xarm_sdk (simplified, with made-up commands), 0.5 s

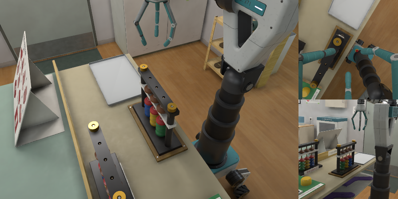R 285 -169 347, 0 0 -100, -100 1 0, 70, tips 0 -42 200, 35 20 199, -36 21 199. Base. Camera 607 465 765, -30 -63 -71, -91 42 0
arm.set_servo_cartesian([285.0, -169.4, 346.9, -180.0, 0.1, -90.4])
arm.set_gripper_position(338)
arm.move_thumb(0.0, -41.6, 199.8)
arm.move_index(35.3, 20.3, 199.3)
arm.move_middle(-35.7, 20.5, 199.3)
base.move(0.0, 0.0, 0.0)

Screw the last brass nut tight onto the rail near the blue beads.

arm.set_servo_cartesian([281.9, -169.3, 350.9, -180.3, -0.1, -90.3])
arm.set_gripper_position(341)
arm.move_thumb(0.0, -41.8, 199.8)
arm.move_index(35.6, 20.4, 199.3)
arm.move_middle(-35.8, 21.2, 199.4)
base.move(-0.1, 0.1, 0.0)
